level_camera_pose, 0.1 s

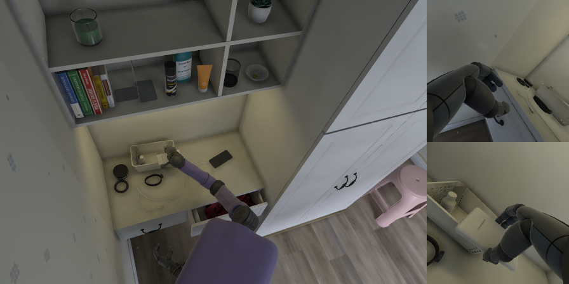R -119 1515 891, -5 99 16, -32 -17 93, 61, tips 17 4 106, 26 80 107, 7 80 107. L -114 1626 410, -12 21 97, 99 0 13, 36, tips 17 -15 106, 26 -66 107, 7 -66 107. Camera 1688, 8 83 55, 100 -9 0
R470879473495599516468483593061t500500500i500500500m500500500 L471906353488521597599500513036t500500500i500500500m500500500

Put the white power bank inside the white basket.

R461879480497599511472488595046t501526498i500481498m500490500 L472907352488521597599500513036m500500499
